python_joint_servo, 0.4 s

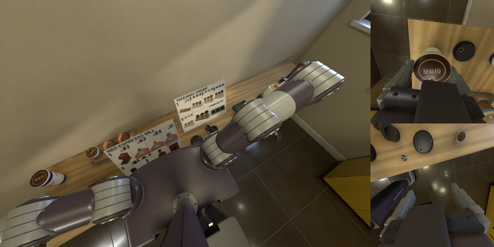R joints 84 28 30 101 0 21 -84, 95 -542 229, 0 0 -100, 0 -100 0, 94. L joints 84 70 17 51 -1 42 7, 113 705 123, -1 1 -100, 100 0 -1, 89. Torso joints 877. Base. Camera -3 -23 932, 42 -19 -89, -40 -91 0
right.servo_j([1.472, 0.497, 0.523, 1.761, -0.001, 0.361, -1.471])
right.gripper.move(0.094)
left.servo_j([1.464, 1.229, 0.296, 0.884, -0.011, 0.726, 0.114])
left.gripper.move(0.089)
torso.move(0.877)
base.move(0.000, 0.000, 0.000)

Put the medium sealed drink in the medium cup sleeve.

right.servo_j([1.473, 0.498, 0.523, 1.760, -0.001, 0.361, -1.472])
left.servo_j([1.284, 0.957, 0.403, 1.126, -0.012, 0.654, 0.296])
left.gripper.move(0.082)
